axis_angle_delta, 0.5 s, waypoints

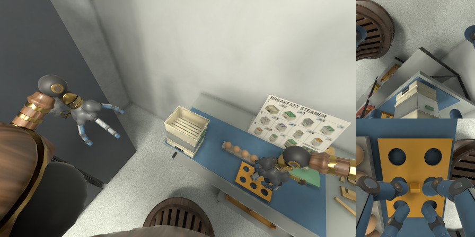R 399 -374 912, 0 0 -100, -42 91 0, 38, tips 0 -30 179, 28 0 178, 0 28 178, -28 0 178. L 419 477 1095, 9 -26 -96, 44 88 -20, 195, tips 0 110 179, 110 0 179, 0 -110 179, -110 0 179. Base. Camera 107 17 1690, 60 14 -79, 22 -98 0

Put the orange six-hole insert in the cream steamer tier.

right position: 0.0 -0.1 -1.9; rotation: 0.27 -0.95 -0.15 0.4; gripper: 4.0; thumb: 0.0 0.0 0.0; index: 0.2 0.0 0.1; middle: 0.0 0.2 0.1; ring: -0.2 0.0 0.1
left position: 0.0 0.0 0.0
base: 0.0 0.0 0.0
